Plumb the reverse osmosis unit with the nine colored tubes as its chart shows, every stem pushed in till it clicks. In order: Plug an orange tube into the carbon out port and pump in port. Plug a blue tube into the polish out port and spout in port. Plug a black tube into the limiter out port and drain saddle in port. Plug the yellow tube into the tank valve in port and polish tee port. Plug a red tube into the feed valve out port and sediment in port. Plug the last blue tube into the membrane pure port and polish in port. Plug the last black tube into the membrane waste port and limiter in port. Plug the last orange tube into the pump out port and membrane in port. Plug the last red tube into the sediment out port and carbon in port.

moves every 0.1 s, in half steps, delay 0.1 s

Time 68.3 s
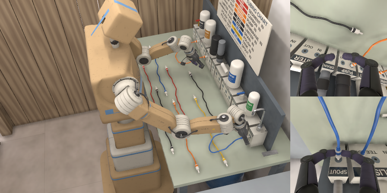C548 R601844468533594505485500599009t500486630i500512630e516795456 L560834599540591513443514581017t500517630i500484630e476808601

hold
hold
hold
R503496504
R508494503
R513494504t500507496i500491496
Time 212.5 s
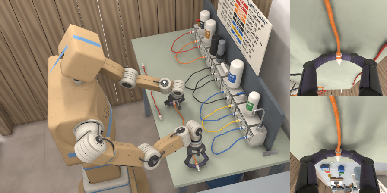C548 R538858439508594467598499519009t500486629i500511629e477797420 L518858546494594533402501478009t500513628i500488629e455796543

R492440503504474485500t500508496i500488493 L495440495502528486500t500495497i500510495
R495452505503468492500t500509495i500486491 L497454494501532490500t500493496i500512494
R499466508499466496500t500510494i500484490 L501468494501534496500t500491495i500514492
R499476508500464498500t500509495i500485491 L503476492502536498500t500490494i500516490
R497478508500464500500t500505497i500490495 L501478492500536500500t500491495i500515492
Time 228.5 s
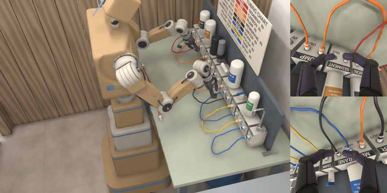C548 R577834540543590502525486596018t500482630i500516630e499808506 L559834638540591513442514581018t500517630i500484631e474808640

B479502500
B467503500
B457504500
B449504500
B441505500
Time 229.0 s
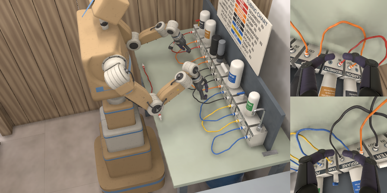C548 R560834538543590502525486596018t500482630i500516630e485808505 L542834637540591513443514581018t500517630i500484631e460809638

B439505499
B435505499
B434506500
B436506500
B442505500
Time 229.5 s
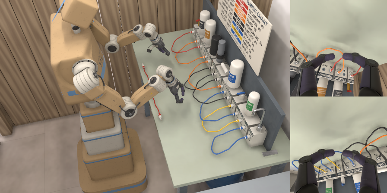C548 R526834535543590502525486596018t500482630i500516630e452808501 L507834633541590513443514581018t500517630i500484631e426808635

B447504500
B456503499
B465503499
B476502500
B488501500
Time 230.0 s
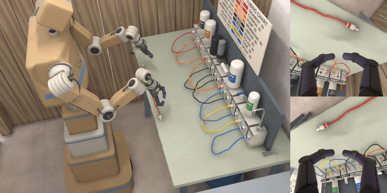C548 R501834532543590502525486596018t500482630i500516630e425808499 L483834630540590513443514581018t500517630i500484631e401808632

hold
hold
hold
hold
hold
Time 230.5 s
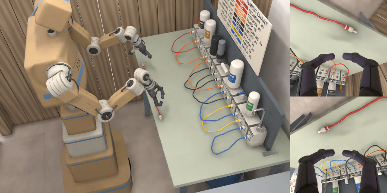C548 R500834532543590502525486596018t500482630i500516630e422808498 L482834630540591513443514581018t500517630i500484631e397808632

hold
hold
hold
hold
Rt500499500i500502500 Lt500501500i500499500
